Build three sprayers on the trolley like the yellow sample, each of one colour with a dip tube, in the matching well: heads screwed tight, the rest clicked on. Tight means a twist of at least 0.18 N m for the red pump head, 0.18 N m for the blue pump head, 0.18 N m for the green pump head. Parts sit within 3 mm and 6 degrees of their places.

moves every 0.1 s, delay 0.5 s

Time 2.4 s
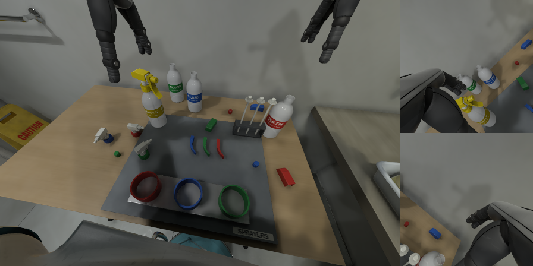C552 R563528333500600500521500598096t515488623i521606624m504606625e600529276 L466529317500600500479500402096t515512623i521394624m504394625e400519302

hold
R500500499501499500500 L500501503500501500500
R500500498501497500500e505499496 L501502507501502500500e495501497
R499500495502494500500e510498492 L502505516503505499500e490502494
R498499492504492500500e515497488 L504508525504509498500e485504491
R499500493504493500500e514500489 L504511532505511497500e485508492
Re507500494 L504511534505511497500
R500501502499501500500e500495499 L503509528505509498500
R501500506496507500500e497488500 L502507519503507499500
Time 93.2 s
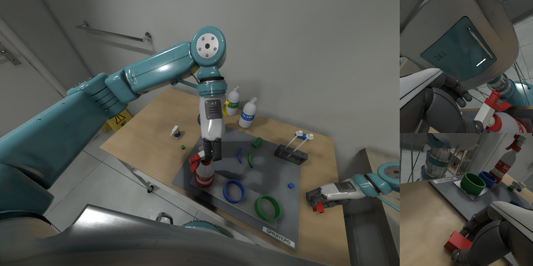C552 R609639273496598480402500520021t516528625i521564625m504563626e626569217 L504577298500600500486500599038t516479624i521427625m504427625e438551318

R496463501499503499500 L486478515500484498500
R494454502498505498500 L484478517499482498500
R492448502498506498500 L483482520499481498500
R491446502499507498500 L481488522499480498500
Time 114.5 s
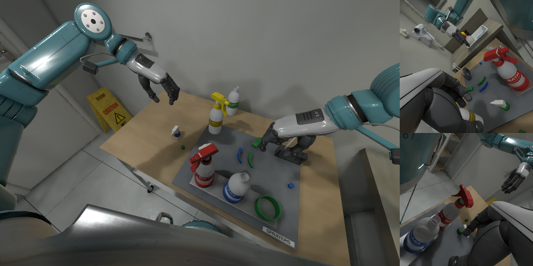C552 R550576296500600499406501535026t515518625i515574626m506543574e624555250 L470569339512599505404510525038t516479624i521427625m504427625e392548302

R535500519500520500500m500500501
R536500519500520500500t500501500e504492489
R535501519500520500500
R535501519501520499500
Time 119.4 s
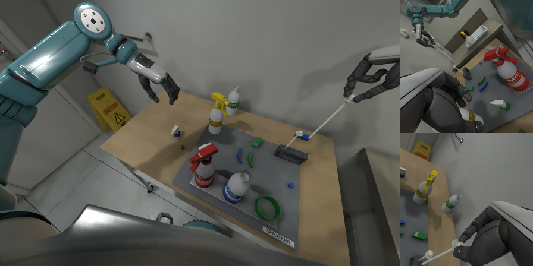C552 R595549319500600500461500592001t515534624i517556625m506545563e628541244 L470569339512599505404510525038t516479624i521427625m504427625e392548302

R460500478499480500500e495498510
R460501479499480500500e493499513
R460501478499480501500
R460500478500480501500
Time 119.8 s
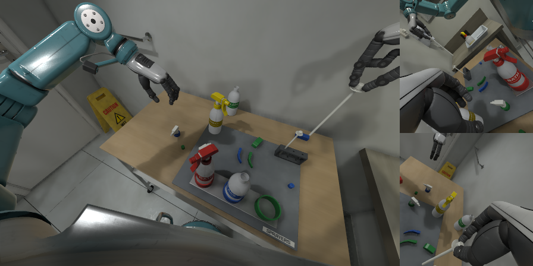C552 R584539313501600501436500577001t515534624i517555625m506545563e626538250 L470569339512599505404510525038t516479624i521427625m504427625e392548302

R460500478500480500500
R460500478500480500500
R460501479499480500500
R461503479499480501500
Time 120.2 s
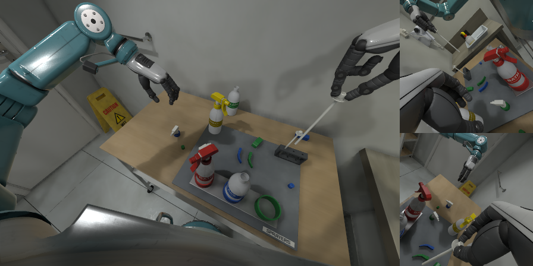C552 R567539305501600501417500555001t515534624i517555625m506545563e624538254 L470569339512599505404510525038t516479624i521427625m504427625e392548302

R464508480499480501500
R468515482500481500500
R475517486500484500500
R483515491500489501500t503510497
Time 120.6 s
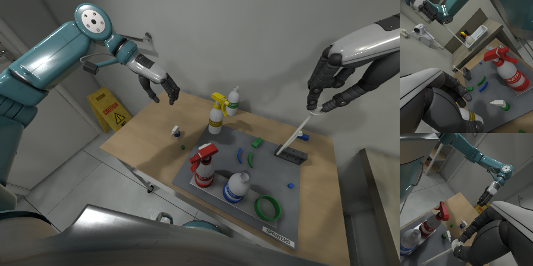C552 R550539295501600501404500529001t515534624i517555625m506545563e618539263 L470569339512599505404510525038t516479624i521427625m504427625e392548302

R491510495500493501500
hold
hold
hold
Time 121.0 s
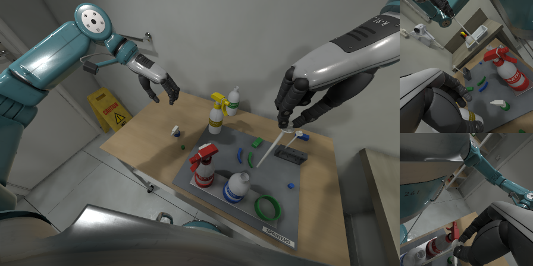C552 R535543287501600501400501501001t515534624i517555625m506545563e610540273 L470569339512599505404510525038t516479624i521427625m504427625e392548302

R500501501
R500503501499500500500
R501508500499500501500
R501513500
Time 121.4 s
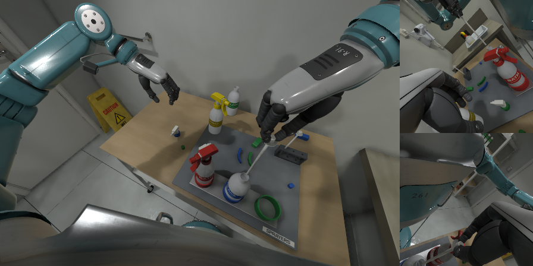C552 R530547285500600501401500489001t516534624i517556625m506545563e607543275 L470569339512599505404510525038t516479624i521427625m504427625e392548302

R501520500
R500527500
R500536500
R500542500e509524485
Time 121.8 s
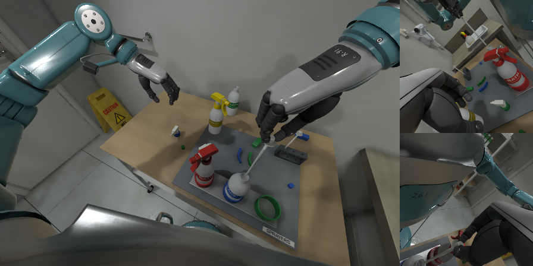C552 R530548285500600501401500489001t517534624i517556625m506545563e607544275 L470569339512599505404510525038t516479624i521427625m504427625e392548302

R500546500
R500546500
R500545500
R500543500
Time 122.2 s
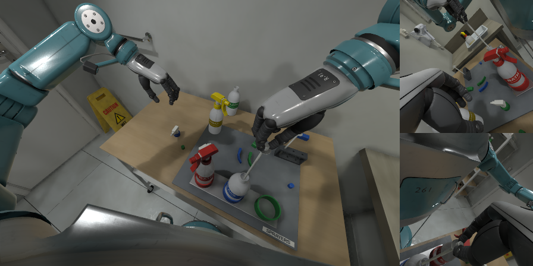C552 R530556285499600500401499489001t517534624i517556625m506545563e609550273 L470569339512599505404510525038t516479624i521427625m504427625e392548302

R500533500
R500522500
R500510500
hold
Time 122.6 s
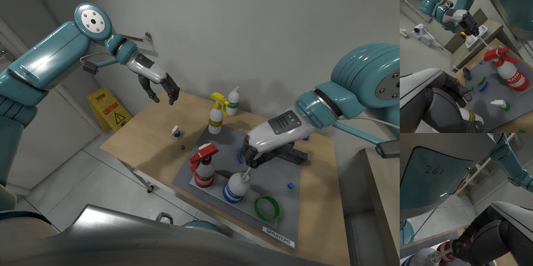C552 R530574285499600500401499489001t517534624i517556625m506545563e611560266 L470569339512599505404510525038t516479624i521427625m504427625e392548302

R500500500
hold
hold
R500502499
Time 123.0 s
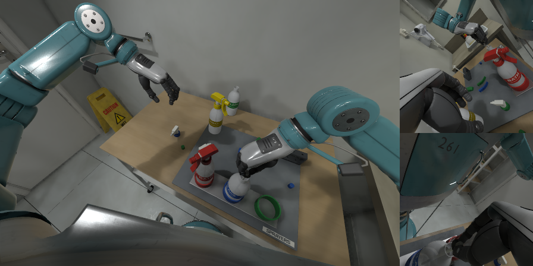C552 R530588285499600500401499489001t517534624i517556625m506545563e612568261 L470569339512599505404510525038t516479624i521427625m504427625e392548302

R500503499
R501505499
R501505499
R501505499
R500504500
hold
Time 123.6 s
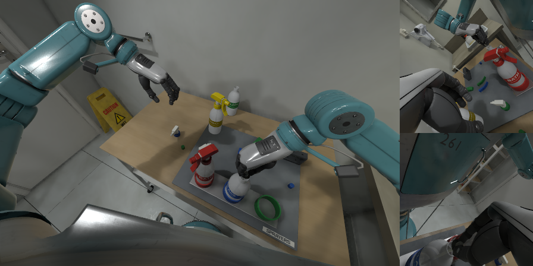C552 R530589285499600500401499489001t517534624i517556625m506545563e613568260 L470569339512599505404510525038t516479624i521427625m504427625e392548302

hold
Rt501510497
hold
hold
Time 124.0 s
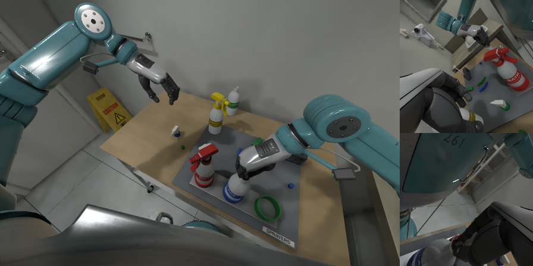C552 R531591284499600500401499489001t517534624i517556625m506545563e613569259 L470569339512599505404510525038t516479624i521427625m504427625e392548302

R500500500500501501500t500505499i500495499 L500505503500501501500t500504500i500497500m500496500
Rt501500500i500499500 L500512506
Rt500499500i500501500 L500524510499502501500
R500498500t500498500i500501500 L499534515499504502500
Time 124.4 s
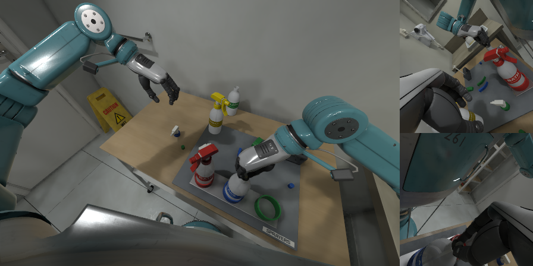C552 R530592285499600500401499489001t516534624i517556625m506545563e613569259 L470569339512599505404510525038t516479624i521427625m504427625e392548302

R500493500t500498500i500502500 L498542519499505503500
R500488501t500497500i500503500 L499544521499504503500
R502486504499503500500t500492500i499510499m500500503 L499546521500504503500
R504487508498507501500t500487500i499515500m500499504 L499546521500505503500
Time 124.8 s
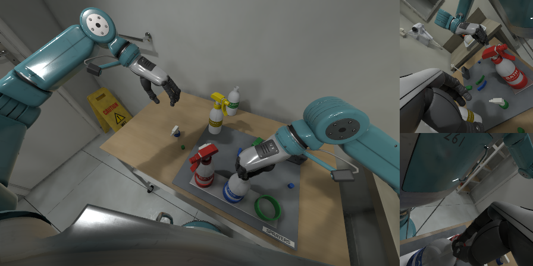C552 R530592285498600500401498490003t516533624i517557626m506545563e613569258 L470572341511599504404509526044t515482624i521424625m504424625e393549303

R506495513498512502500t499483500i499519500m500499508 L499546521500505504500
R508503517497515503500t499482500i499519500 L499545520499504504500
R509508520497517504500t499481500i499519500m500500506 L499542519500504503500e526508510
R509509520496519504500t500481500i500518500m500500504 L499538517500504503500
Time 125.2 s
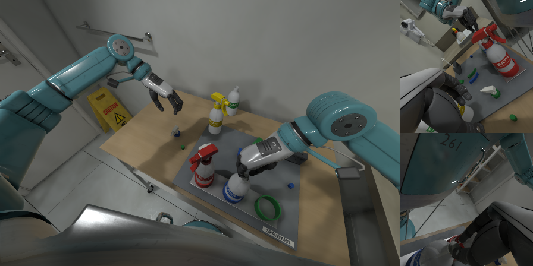C552 R530588285498600500400498490007t516530624i517559626m506545563e613568259 L469590349508600502406507532045t515483624i521424625m504423625e398555305

R509510520497519504500t500482499i500516500 L500528514500503502500
R509510520497519503500t500485498i500516498 L500518508500502502500
R509510520497519503500 L500508504
R508509520497519504500
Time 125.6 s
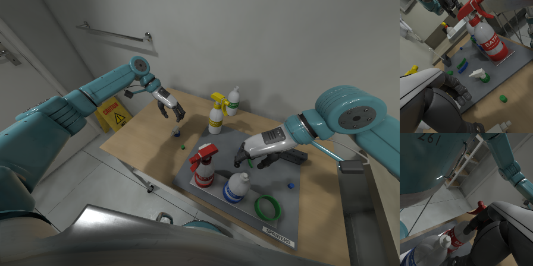C552 R533587290495600497400495508036t515512625i515581626m506543571e615567258 L469609357503600500408503539045t515483624i521424625m504423625e409561309

R509509519497518504500
R509510519497518503500 L500500500
R509510520497519503500
R509510520497519504500
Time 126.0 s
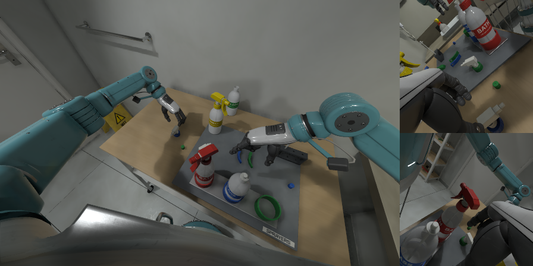C552 R537591299488599494407491535067t515491624i515602625m506543574e617569253 L468619361500600499409501542045t515483624i521424625m504423625e419563312

R509510520497519504500
R509510519496519503500
R508511518496519503500
R507513516497518503500
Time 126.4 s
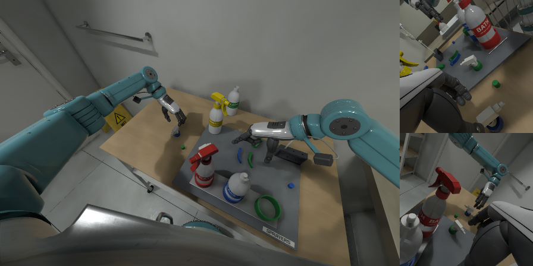C552 R540595307482598493420489559071t515488623i515604624m506543574e618570249 L468619362500600500409500542045t515483624i521424625m504423625e419563312

R506516513497518504500
R505519509497519504500
R503521506497519503500
R503522505497519503500
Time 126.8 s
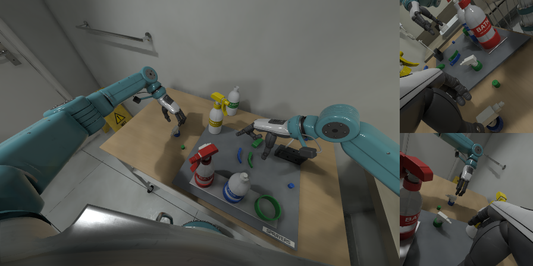C552 R544599315475597494440489579071t515488623i515604624m506543574e618572247 L468619362500600500409500542045t515483624i521424625m504423625e419563312

R503522505497518503500e495512492
R503523505497518503500e493513493
R502523505497519503500
R502523505497519503500 L500500500
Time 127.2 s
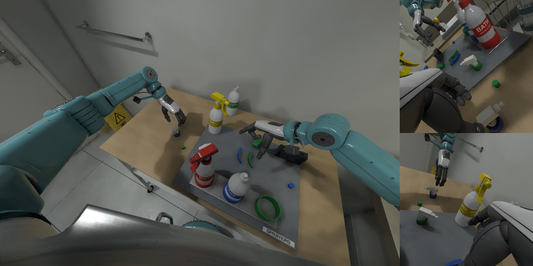C552 R546606320468595497464491593071t515488623i515604624m506543574e617576245 L468619362500600500409500542045t515483624i521424625m504423625e419563312

R503522505497518503500
R503520504497517503500
R502515503498513502500
R501510502499508502500
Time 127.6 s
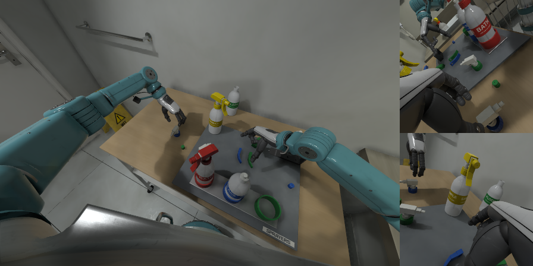C552 R547616322464593501490494599071t515488623i515604624m506543574e614582242 L468619362500600500409500542045t515483624i521424625m504423625e419563312

R500505501
hold
hold
hold
